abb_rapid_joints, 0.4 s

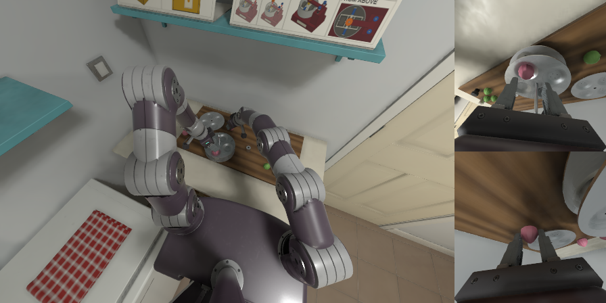R joints -31 67 15 39 21 29 -36, 617 190 73, 34 41 -84, -78 63 -1, 34. L joints 18 12 31 114 57 25 -119, 411 222 137, 26 -29 -92, 74 67 0, 50. Torso joints 785. Base. Head 18 57. Camera 10 23 767, 51 16 -84, 30 -95 0
T_ROB_R: MoveAbsJ [-30.9,67.1,15.5,39.0,21.4,28.9,-36.2], vmax, fine, tool0;
T_ROB_R: g_MoveTo 33.6;
T_ROB_L: MoveAbsJ [18.5,11.8,30.6,113.6,57.1,25.3,-118.9], vmax, fine, tool0;
T_ROB_L: g_MoveTo 50.4;
Set_torso [784.7];
Set_base [0.0,0.0,0.0];
Set_head [17.6,57.3];

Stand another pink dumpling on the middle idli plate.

T_ROB_R: MoveAbsJ [-27.0,40.3,33.4,55.4,38.8,28.7,-65.7], vmax, fine, tool0;
T_ROB_R: g_MoveTo 33.2;
T_ROB_L: MoveAbsJ [25.2,24.1,17.6,107.2,36.1,27.0,-88.3], vmax, fine, tool0;
